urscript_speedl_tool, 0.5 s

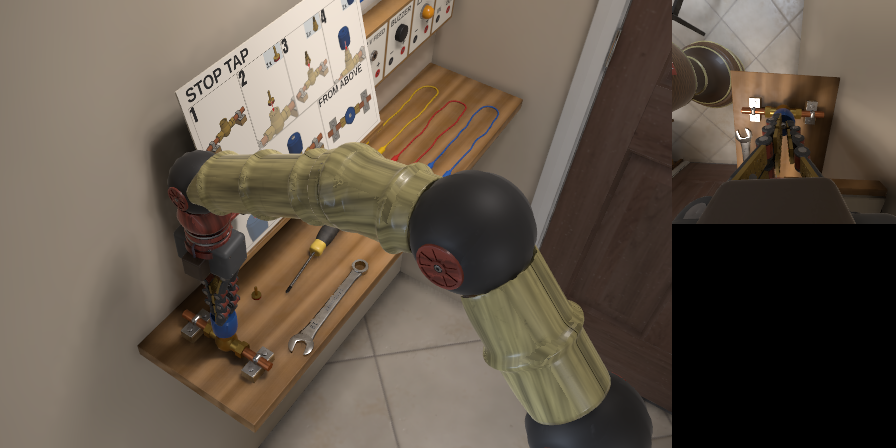R -156 921 659, 0 100 1, -88 -1 48, 6. Camera 1040, 2 74 67, 100 -3 0

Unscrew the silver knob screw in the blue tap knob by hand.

speedl(in_tool([0.000, 0.000, 0.000, 0.00, 0.00, 0.00]), a=5)
rq_move(223)
